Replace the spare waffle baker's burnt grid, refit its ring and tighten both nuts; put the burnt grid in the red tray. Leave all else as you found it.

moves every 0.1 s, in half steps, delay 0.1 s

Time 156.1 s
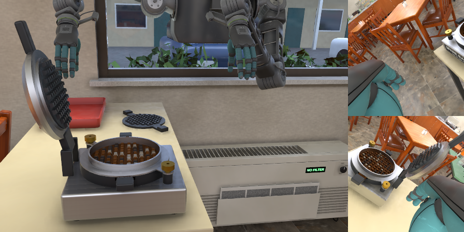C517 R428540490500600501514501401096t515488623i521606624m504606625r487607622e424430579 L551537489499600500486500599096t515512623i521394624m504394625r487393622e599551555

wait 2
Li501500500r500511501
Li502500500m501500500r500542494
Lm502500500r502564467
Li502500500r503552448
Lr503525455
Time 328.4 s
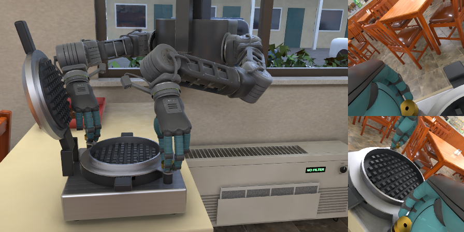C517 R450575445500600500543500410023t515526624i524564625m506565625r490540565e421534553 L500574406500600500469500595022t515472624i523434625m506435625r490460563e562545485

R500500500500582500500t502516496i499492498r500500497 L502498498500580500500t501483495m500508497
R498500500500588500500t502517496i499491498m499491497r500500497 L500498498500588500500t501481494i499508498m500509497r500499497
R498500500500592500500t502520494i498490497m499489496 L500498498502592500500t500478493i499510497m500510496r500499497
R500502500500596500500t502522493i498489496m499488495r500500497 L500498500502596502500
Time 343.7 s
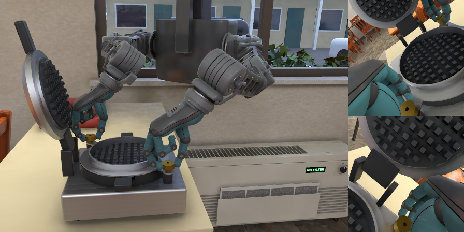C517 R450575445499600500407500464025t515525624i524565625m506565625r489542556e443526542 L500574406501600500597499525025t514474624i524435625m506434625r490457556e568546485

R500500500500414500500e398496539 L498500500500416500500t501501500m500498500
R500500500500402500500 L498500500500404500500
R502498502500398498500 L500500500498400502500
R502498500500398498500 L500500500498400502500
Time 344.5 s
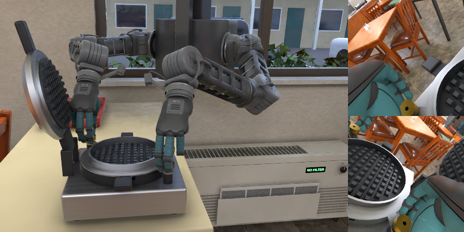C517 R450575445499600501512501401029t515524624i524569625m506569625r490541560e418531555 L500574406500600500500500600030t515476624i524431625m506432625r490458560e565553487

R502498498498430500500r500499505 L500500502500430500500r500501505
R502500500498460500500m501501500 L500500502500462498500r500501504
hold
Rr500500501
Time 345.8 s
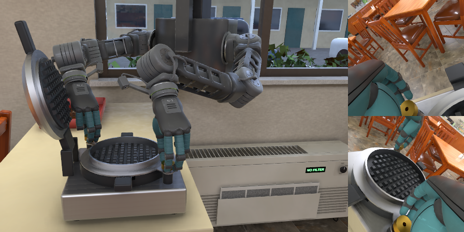C517 R450575445500600500550500413030t515524624i523569625m507570625r490540566e421533553 L500574406500600500462500592030t515476624i524431625m506431625r490459565e556550488

R500500500500502500500t500505500i500496500m500495500 Lt500495500i500504500m500504500
R500500500500504500500m500495500 L500500500500502500500i500504500m500504500
R500500500500504500500t501500500i500496500 L502500500500504500500t500501500i500504500m501500500
R500500500500504500500t501507499i500498500m499497499 L502500500500506500500t500501500i499505500
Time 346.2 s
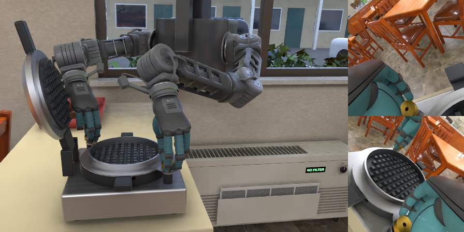C517 R450575445500600500548500412025t514526625i524567625m507566626r490540566e421533553 L500574406500600500463500593025t515474625i524434625m506433625r490459566e557550488

R498500500500506500500t502516496i499495499m499493497r500501498 L500502500500506500500t500492498i499502499m500503499r500500499
R498500500500508500500t503524492i499491497m499490495r500500497 L500502502500506500500t501483496i499505498m499507498r500500497
R500500500500530500500t503523492m500490496 L500502502500530500500t501486497i499503499m499505499
R500500500500560500500t502523493i499489497m500488496r500500497 L500500498500560500500i499506499m500506498r500500497
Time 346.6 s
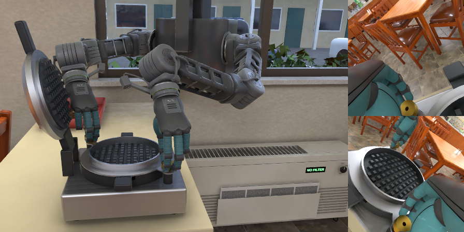C517 R449575445500600500538501408022t515529624i524566625m506565625r490540563e419533554 L499574406500600500473500596023t516472624i524434625m506433625r490459564e560552488

R502502500500580500500i498489497m500489496r500500497e491498504 L502500498500582500500t500486496i499507498m500507497r500500497
R500502498500592500500t502522493e509508494 L502500498502592500500t500484495i499508497m500508497
R500502498500600500500r500501497 L502500498502598500500t500481494i499509497m500508497r500500497
R500502500500602500500 L502500498500600502500t500479493m500509497r500499497
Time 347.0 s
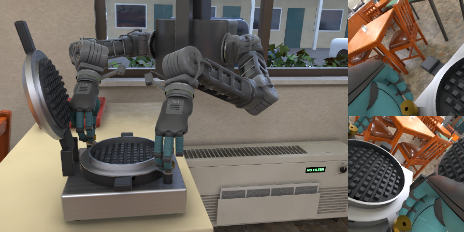C517 R450575445500600500476500403022t514528624i524566625m507565625r490540560e421532553 L500574406501600501536499593022t516472624i524435625m506434625r490459561e571555487

R500502500500600500500 L502500498500600502500t500478493i498510498m500510497
R498502498500600500500t503523492r500501498 L503500496500600502500t499478493r500499497
R498502498500594500500e595482456 L501500496500594502500i498510497
R498502500500582500500 L500500498500580502500
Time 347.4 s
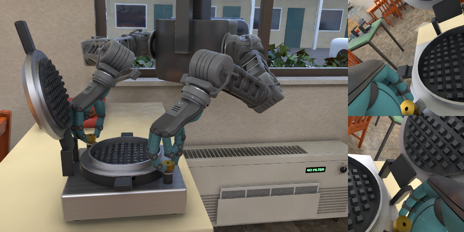C517 R450575445500600500418500442022t514528624i523565625m507564625r490542557e436529545 L500574406500600500588500547021t516472624i524436625m506435625r490458557e571551486

R498502500500570500500r500501498 L500502498500570500500r500499499
R498502500502556500500 L498500498502556500500
R498502500502532500500 L498500498502530500500
L498500498500510500500
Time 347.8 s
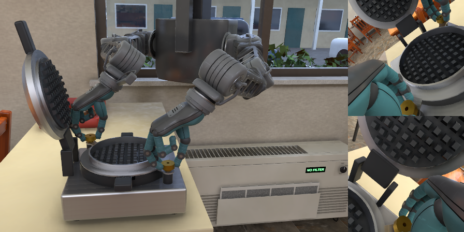C517 R450575445500600500403500477022t513528624i523565625m506564625r490543555e451528541 L500574406500600500599500511021t516472624i524436625m506435625r490457556e563542485

hold
Lt498478493
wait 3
Rt505524492
Rt504517495i499493498m500493497 Lt498485495i499507498m500507497
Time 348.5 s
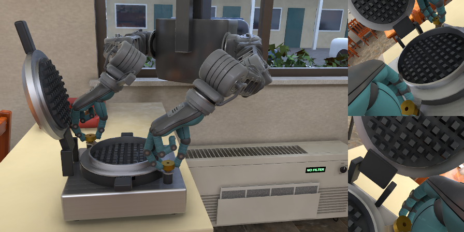C517 R450575445500600500402500478022t513528624i523565625m506564625r490543555e454528540 L500574406500600500600500509021t516472624i524436625m506435625r490457556e562539484

R496502499500498500500t501505499i500498499m500498499 L498500498500498500500t499495499i500502499m500502499
R496502499500490500500t499499500i500501500m500501500 L498500498500490500500t500501500i500499500m500499500
R498502500500466500500t499497500i500504500m500504500 L498500498500466500500t500503500i500496500m500496500
R498502500500444500500 L498500498500442500500
